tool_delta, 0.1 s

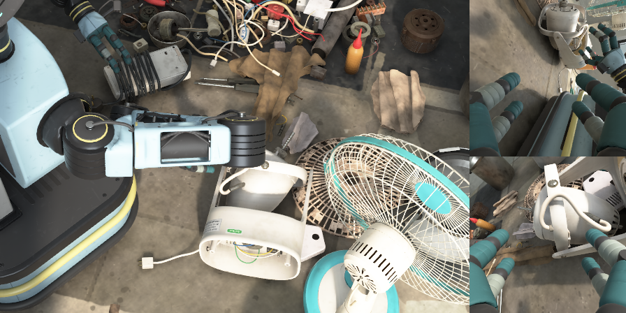R -2 1424 974, 82 55 13, -23 53 -82, 82, tips 19 -50 131, 19 49 131, -19 49 131, -19 -49 131. L -227 1438 1233, 64 41 -65, 5 -87 -50, 59, tips 18 38 131, 19 -38 131, -19 -38 131, -19 38 131. Camera 1629, 3 83 55, 100 -4 0

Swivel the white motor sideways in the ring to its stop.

done
